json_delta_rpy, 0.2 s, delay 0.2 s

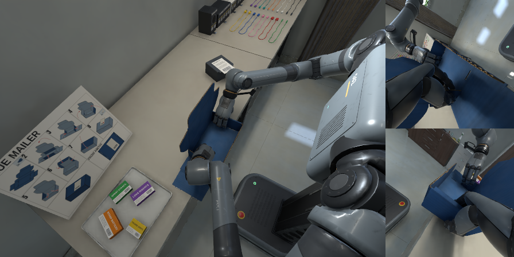R 432 -91 817, -1 1 -100, -2 100 1, 4, tips 17 40 122, 25 60 122, 6 61 123, -14 61 120. L 435 142 838, 43 -3 -90, 10 99 1, 7, tips 15 -35 124, 25 -58 125, 6 -58 125, -14 -58 121. Base. Camera 270 418 1565, 31 -45 -84, -85 -52 -4

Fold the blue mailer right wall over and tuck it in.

{"right": {"grip": 0.00}, "left": {"position": {"x": -8.2, "y": -2.3, "z": 18.3}, "rotation": {"roll": -0.4, "pitch": 0.9, "yaw": 2.0}, "grip": 0.22}}
